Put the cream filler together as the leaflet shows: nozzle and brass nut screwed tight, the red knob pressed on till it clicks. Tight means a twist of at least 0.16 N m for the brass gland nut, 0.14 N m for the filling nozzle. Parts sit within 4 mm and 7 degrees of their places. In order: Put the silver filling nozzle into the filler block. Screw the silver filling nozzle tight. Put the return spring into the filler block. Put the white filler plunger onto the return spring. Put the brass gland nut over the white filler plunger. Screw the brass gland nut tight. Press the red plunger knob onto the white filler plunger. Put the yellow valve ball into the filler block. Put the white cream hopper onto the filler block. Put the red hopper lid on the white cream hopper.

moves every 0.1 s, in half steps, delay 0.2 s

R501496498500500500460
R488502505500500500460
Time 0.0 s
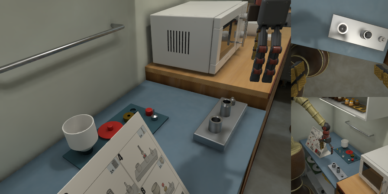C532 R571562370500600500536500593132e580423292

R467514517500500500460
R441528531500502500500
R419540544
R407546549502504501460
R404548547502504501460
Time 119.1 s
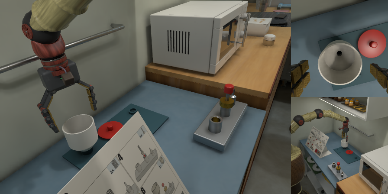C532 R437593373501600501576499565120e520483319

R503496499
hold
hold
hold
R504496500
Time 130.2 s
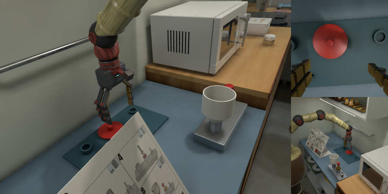C532 R466606395501600500561499579114e534480333

R476528503
R494524499
R501510498
hold
hold
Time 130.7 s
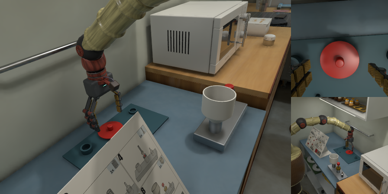C532 R456614397500600500561500579114e526496334

hold
R501516498500500500460
R503534499500500500460
R504538497500500500460
R501524498
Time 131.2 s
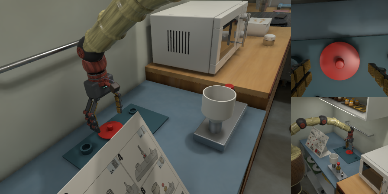C532 R456616397500600500561500579114e526497335

R502508496
R505500496502500501460
R502494496502500501460
R502496496500500500460
R501496498500500500460
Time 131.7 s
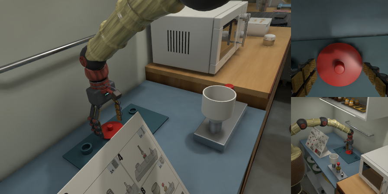C532 R456622397500600501561500579093e526501335

R501496498500500500465
hold
hold
hold
hold
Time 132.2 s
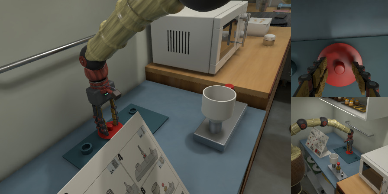C532 R456622397500600501561500579047e525501335

hold
hold
R504496497
hold
hold
hold
R502496496500500500473
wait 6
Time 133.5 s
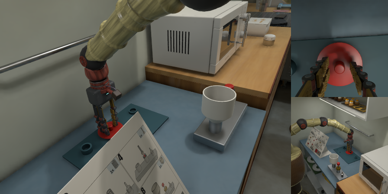C532 R456622397500600500561500579042e526501335

hold
hold
hold
R506484497
R514464494
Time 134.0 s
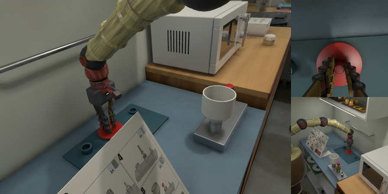C532 R456622397500600500561500579020e526501335

R536442492
R567428488
R591424486
R600426484
R602430481
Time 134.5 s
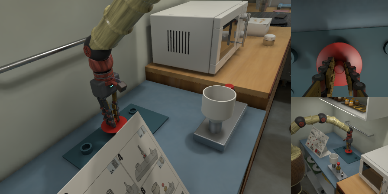C532 R464612395500600501561500579020e531487334

R605432480499502497500
R605432480
R605432480
R604428482
R604426486
